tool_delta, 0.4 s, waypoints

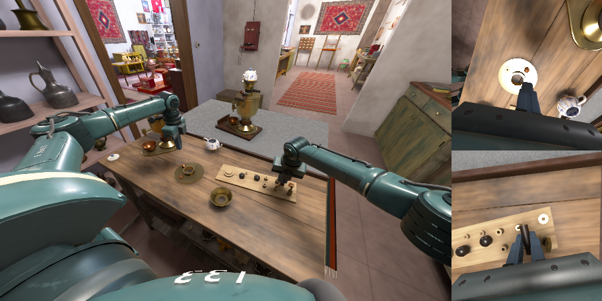R 241 486 425, 9 97 24, 93 0 -36, 14. L -212 407 549, 0 100 0, 23 0 97, 0. Base. Head 30 38. Camera 551, 0 62 79, 100 0 0

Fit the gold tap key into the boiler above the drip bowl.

R502521448500500500486 L424493506500504537524 B500500500
